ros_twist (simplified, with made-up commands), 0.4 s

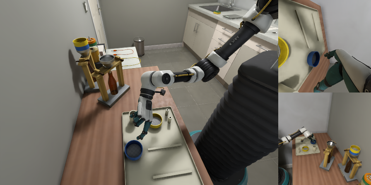R 600 -255 113, 63 -14 -77, 21 98 0, 96, tips 15 -12 123, 24 106 124, 6 106 125, -10 40 66, -21 39 59. Base. Camera 740 25 619, -37 -63 -69, -85 53 -3

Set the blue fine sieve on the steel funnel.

twist: {linear: {x: 0.016, y: 0.116, z: -0.073}, angular: {x: 0.01, y: -0.03, z: 0.28}}
gripper: {position: 0.096}
thumb: {thumb_x: 0.000, thumb_y: 0.000, thumb_z: 0.000}
index: {index_x: 0.000, index_y: 0.000, index_z: 0.000}
middle: {middle_x: 0.000, middle_y: 0.000, middle_z: 0.000}
ring: {ring_x: 0.000, ring_y: 0.000, ring_z: 0.000}
little: {little_x: 0.000, little_y: 0.000, little_z: 0.000}
cmd_vel: {linear: {x: 0.000, y: 0.000}, angular: {z: 0.000}}
